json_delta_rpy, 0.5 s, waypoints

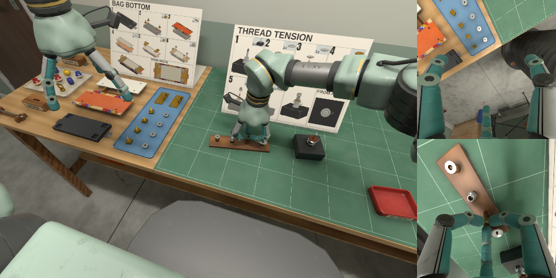R 531 38 843, 0 0 -100, 67 -74 0, 10, tips 0 -13 132, 11 6 133, -12 7 132. L 360 379 1070, 0 0 -100, 0 -100 0, 142, tips 0 82 147, 71 -41 147, -71 -41 147. Base. Camera 98 27 1332, 60 20 -77, 32 -95 0

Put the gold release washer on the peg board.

{"right": {"position": {"x": -0.9, "y": -0.3, "z": -14.9}, "grip": 0.00, "thumb": {"thumb_x": 0.0, "thumb_y": 3.2, "thumb_z": -2.1}, "index": {"index_x": -4.8, "index_y": -2.6, "index_z": -3.1}, "middle": {"middle_x": 4.9, "middle_y": -2.9, "middle_z": -3.3}}, "left": {"position": {"x": 0.0, "y": -0.2, "z": 0.1}}, "base": {"forward": -0.1, "left": 0.0, "turn_left": 0.0}}
